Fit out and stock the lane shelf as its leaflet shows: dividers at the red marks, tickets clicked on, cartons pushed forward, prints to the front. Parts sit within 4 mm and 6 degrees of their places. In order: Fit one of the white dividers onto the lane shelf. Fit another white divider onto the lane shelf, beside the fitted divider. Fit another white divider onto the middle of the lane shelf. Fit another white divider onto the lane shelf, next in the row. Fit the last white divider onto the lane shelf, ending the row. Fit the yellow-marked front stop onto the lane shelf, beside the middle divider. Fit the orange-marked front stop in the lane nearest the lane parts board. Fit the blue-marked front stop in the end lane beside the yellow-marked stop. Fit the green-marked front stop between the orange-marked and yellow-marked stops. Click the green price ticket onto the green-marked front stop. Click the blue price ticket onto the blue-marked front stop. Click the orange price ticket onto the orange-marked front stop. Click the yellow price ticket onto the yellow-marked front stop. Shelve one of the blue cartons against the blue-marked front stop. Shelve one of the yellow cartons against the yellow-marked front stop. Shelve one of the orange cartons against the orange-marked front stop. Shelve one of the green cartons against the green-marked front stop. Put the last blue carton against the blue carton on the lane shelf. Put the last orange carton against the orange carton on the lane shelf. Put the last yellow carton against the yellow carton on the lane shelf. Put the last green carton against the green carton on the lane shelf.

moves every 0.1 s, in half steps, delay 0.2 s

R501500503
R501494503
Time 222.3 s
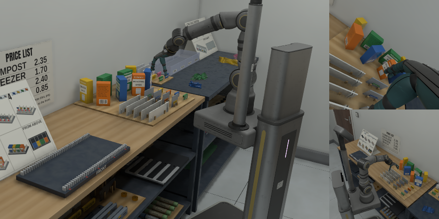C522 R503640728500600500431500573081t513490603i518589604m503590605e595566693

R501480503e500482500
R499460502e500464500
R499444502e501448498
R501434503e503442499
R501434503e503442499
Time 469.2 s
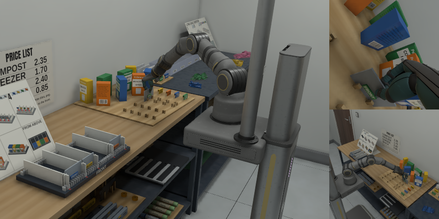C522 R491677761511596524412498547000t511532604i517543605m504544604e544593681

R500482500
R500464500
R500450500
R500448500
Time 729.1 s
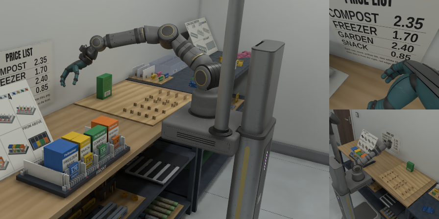C522 R406642673488577438413522544051t513508605i518571605m503571605e513589685

R516532659535502526500
R519534648534504521500
R519532632532504518500
R518526606525502513500
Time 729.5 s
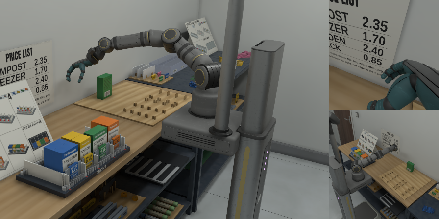C522 R407647698476584452412502547051t513508605i518571605m503571605e518595692

R513520577519502511500
R508512547
hold
R502502510
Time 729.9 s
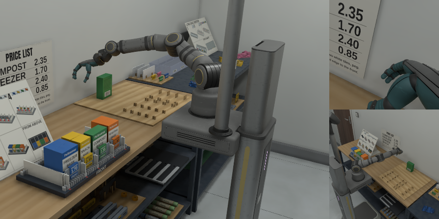C522 R409651715469588463413489548051t513508605i518571605m503571605e520599695

hold
hold
hold
hold
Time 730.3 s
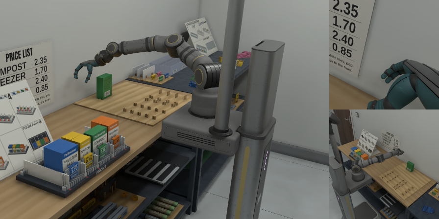C522 R410652717468588465413488548051t513508605i518571605m503571605e521600696

hold
hold
R501500498
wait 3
R500498500
B500493500
B500480500
B500465501
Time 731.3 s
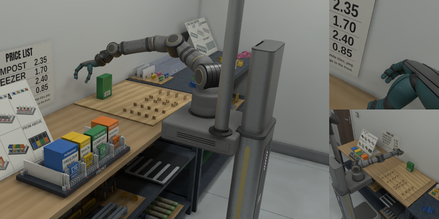C522 R410652716468588465413488548051t513508605i518571605m503571605e521599696

B500453501
B500445501
B500440501
B500438501
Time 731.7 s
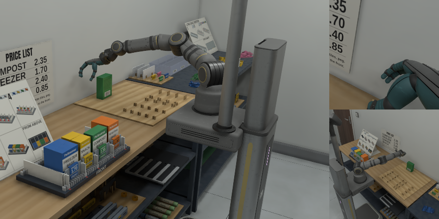C522 R417652730468588465413488548051t513508605i518571605m503571605e529599713

B500441501
B499448501
B499458500
B500470500
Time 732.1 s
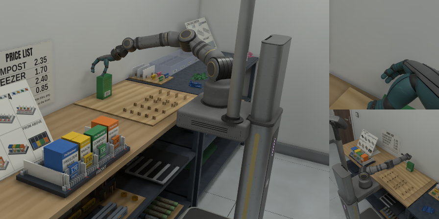C522 R428652753468588465413488547051t513508605i518571605m503571605e540599734

B500485500
hold
hold
hold
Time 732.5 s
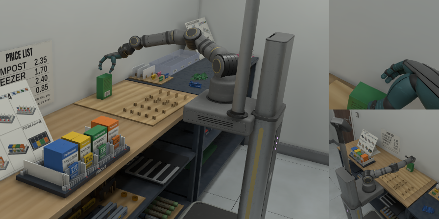C522 R432652763468588465413488547051t513508605i518571605m503571605e543599742

hold
hold
hold
R499514497
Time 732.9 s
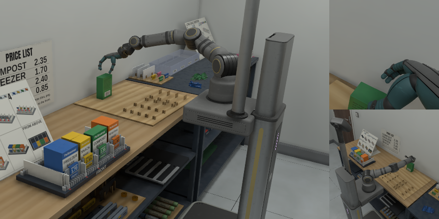C522 R432652762468588465413488547051t513508605i518571605m503571605e543599741

R497528497
R498542495
R498550495
R499548497
